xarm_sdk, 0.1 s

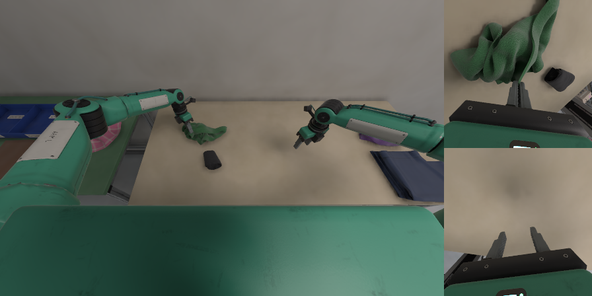R 522 -382 960, 0 1 -100, 35 -94 0, 54. L 667 181 883, -25 -24 -94, -71 -61 34, 3. Base. Head 0 57. Camera 126 -1 1548, 54 0 -84, 0 -100 0
right.set_servo_cartesian([521.8, -382.1, 960.3, -179.7, -0.3, 20.4])
right.set_gripper_position(414)
left.set_servo_cartesian([667.2, 181.3, 882.7, 159.8, -0.9, -49.1])
left.set_gripper_position(20)
base.move(0.0, 0.0, 0.0)
head.move(0.1, 57.3)

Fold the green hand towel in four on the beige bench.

right.set_servo_cartesian([522.0, -382.4, 960.2, -179.7, -0.3, 20.4])
left.set_servo_cartesian([673.2, 174.5, 925.3, 167.6, -0.8, -50.7])
left.set_gripper_position(19)
base.move(0.1, -0.3, 0.0)
head.move(0.2, 57.3)
